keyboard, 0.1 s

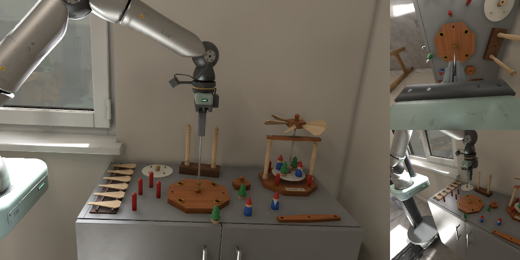R 33 269 892, 1 100 0, -4 0 100, 5. Camera 492, 1 29 96, 100 -5 0

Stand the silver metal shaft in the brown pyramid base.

> a1 f2 x5
